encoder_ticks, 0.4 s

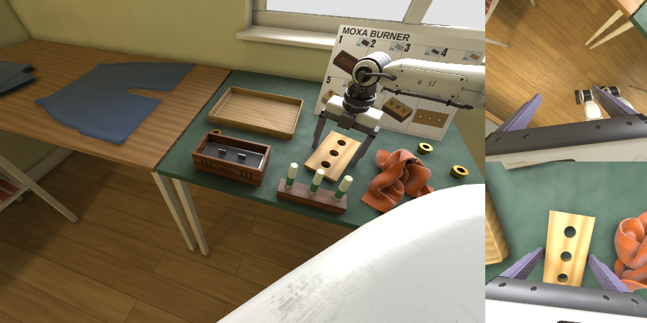R joints 76 83 -87 93 -92 80 -101, 395 -516 818, -1 0 -100, -93 -36 1, 116. L joints 107 64 -87 112 104 -104 50, 400 300 1013, 0 0 -100, 0 -100 0, 128. Torso joints 321. Base. Head -30 48. Camera 139 -40 1288, 58 -34 -74, -50 -87 0
2917,2998,1055,3108,1001,2955,898,116,3266,2771,1063,3318,3235,860,2619,128,321,0,0,2048,1706,2594

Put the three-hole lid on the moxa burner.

2917,2999,1055,3109,1000,2954,898,92,3266,2770,1063,3317,3235,860,2619,128,321,0,0,2048,1706,2594
